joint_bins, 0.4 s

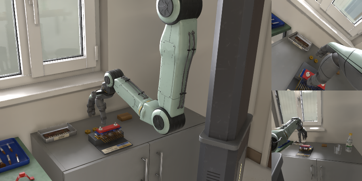R joints 23 -3 110 -3 -70 4, 523 -176 935, 0 0 -100, 89 -46 0, 98, tips 20 -1 149, 30 114 150, 8 119 150, -14 49 79. Torso joints 795. Base. Camera -319 1050 1653, 43 -83 -36, -88 -47 2

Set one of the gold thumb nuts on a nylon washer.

129 157 89 129 139 127 145 128 140 128 128 117 128 128 116 128 128 128 128 128 128 128 128
